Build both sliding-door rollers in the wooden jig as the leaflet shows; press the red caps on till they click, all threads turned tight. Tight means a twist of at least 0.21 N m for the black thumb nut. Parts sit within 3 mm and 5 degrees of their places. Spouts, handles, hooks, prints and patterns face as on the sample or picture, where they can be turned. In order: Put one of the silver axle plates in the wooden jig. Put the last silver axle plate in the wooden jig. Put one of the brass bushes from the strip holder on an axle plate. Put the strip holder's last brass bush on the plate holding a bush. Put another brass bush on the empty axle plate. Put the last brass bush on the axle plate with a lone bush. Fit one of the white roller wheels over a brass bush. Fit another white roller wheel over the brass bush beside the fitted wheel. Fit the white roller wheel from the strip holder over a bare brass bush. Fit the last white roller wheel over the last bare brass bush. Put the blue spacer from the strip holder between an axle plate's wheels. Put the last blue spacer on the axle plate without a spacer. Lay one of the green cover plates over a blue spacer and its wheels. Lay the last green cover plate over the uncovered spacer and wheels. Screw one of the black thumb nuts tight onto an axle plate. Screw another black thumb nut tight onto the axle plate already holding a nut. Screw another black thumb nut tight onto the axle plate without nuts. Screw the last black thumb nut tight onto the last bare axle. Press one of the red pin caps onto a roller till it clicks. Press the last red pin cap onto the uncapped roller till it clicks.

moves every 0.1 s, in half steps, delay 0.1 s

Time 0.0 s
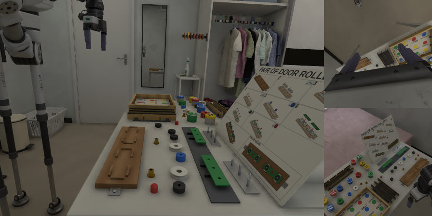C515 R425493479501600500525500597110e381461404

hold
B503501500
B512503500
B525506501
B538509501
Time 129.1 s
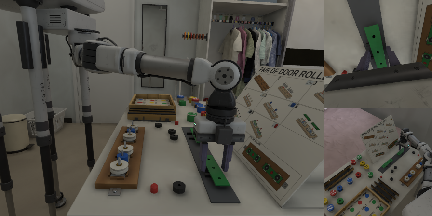C515 R536566358501600500600499504046e453502397

R500500500500500500465
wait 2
R497490500
R492478500
R475464500
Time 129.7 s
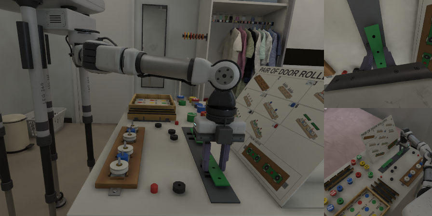C515 R535565358501600500600499504032e453501396

R453458502
R426460503
R407466503
R394474505503502500500
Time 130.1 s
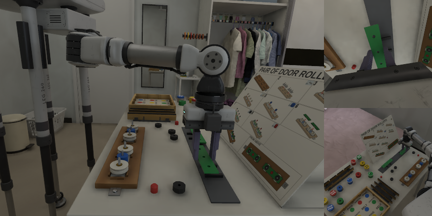C515 R526558358501600499600499504032e441497392

R391482505501504501500
R388490505501504501500
R388492505
R393496506
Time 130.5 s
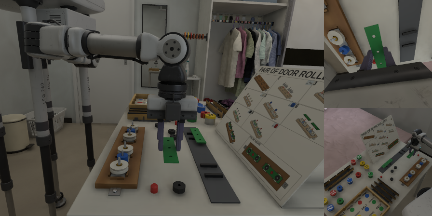C515 R504553358501600499600499502032e417493387

R400498505
R418500503
R439502502
R465506502
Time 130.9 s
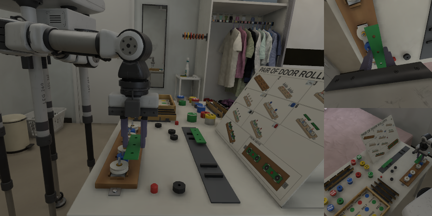C515 R485553359501600499600499502032e397491389

R483508500
hold
hold
hold
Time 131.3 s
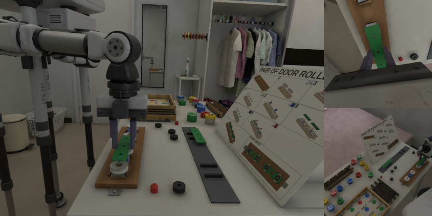C515 R479554359500600500600500502032e392492389

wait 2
R499500501
R494504503
R492506506
R494508506
R499510504
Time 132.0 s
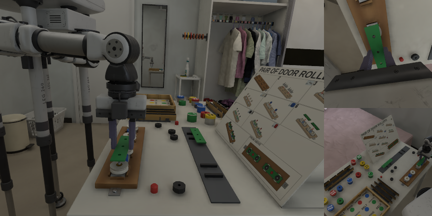C515 R478555360500600500600500502032e391492390

R500512500
R500512500
R500512500
R500512500
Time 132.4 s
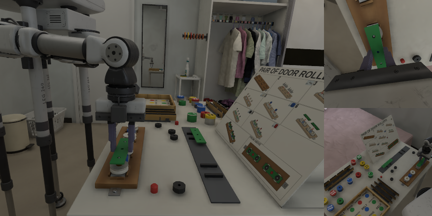C515 R478557360500600500600500502032e391493390

R500512500
R500512500
R500510500
R500506500
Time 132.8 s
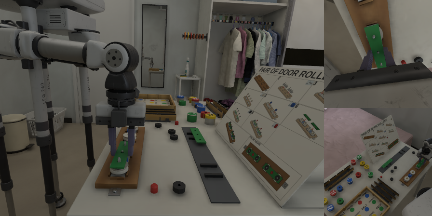C515 R478560360500600500600500502032e391494389

hold
hold
R500502500500500500511
hold
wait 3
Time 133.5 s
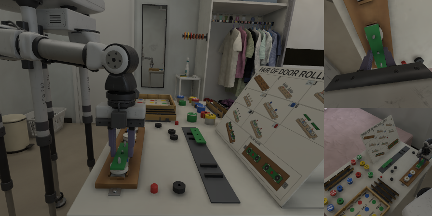C515 R478560360501600500600499502039e391495389

hold
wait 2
R500490500
R503478503e500498500
R516466513
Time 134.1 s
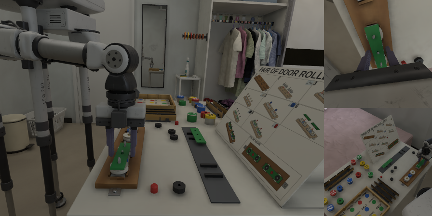C515 R478559360501600500600499502043e391494389

R530464527
R553470546
R571480562500500500503
R581492572
